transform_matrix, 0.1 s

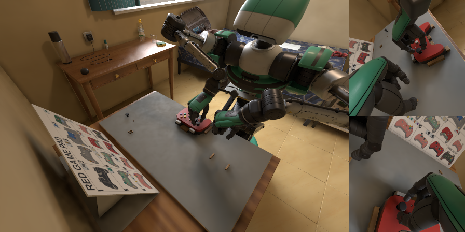R 470 -64 68, 1 0 -100, 96 -28 1, 12, tips 15 28 124, 15 66 126, 7 44 69, -10 41 61, -22 40 56. L 505 73 117, 0 0 -100, -15 99 0, 17, tips 15 -25 124, 16 -70 125, 6 -44 74, -10 -41 66, -21 -40 60. Base. Camera 913 213 564, -54 -52 -67, -68 73 -2
right matrix: 0.280 0.960 0.006 0.470 0.960 -0.280 0.001 -0.064 0.002 0.005 -1.000 0.068; gripper: 0.012; thumb: 0.015 0.028 0.124; index: 0.015 0.066 0.126; middle: 0.007 0.044 0.069; ring: -0.010 0.041 0.061; little: -0.022 0.040 0.056
left matrix: -0.988 -0.154 -0.001 0.505 -0.154 0.988 0.001 0.073 0.001 0.001 -1.000 0.117; gripper: 0.017; thumb: 0.015 -0.025 0.124; index: 0.016 -0.070 0.125; middle: 0.006 -0.044 0.074; ring: -0.010 -0.041 0.066; little: -0.021 -0.040 0.060
base: 0.000 0.000 0.000

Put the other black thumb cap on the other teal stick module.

right matrix: 0.263 0.965 0.005 0.471 0.965 -0.263 0.001 -0.067 0.002 0.005 -1.000 0.079; gripper: 0.013; thumb: 0.016 0.028 0.124; middle: 0.006 0.044 0.071; ring: -0.009 0.039 0.064; little: -0.022 0.039 0.058
left matrix: -0.988 -0.154 -0.001 0.505 -0.154 0.988 0.001 0.073 0.001 0.002 -1.000 0.117; index: 0.015 -0.070 0.125
